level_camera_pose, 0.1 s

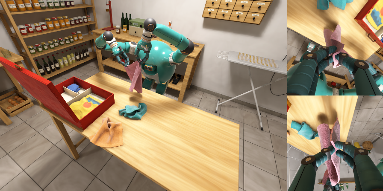R -110 471 948, 56 76 -33, 51 -1 86, 0, tips 0 -8 147, 12 7 147, -12 9 148. L -2 395 850, -19 98 10, -98 -19 -7, 0, tips 0 5 145, 12 -4 147, -12 -3 147. Base. Camera 714, 3 63 78, 100 -5 0
R472618487556576467551499586000t500500500i500500500m500500500 L500599463481598510402481493000t500500500i500500500m500500500 B500500500

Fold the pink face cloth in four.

R472617487554578469551499586000t500530482i500476488m500476487 L500599462482598509402484485000t500475484i500521488m500521488
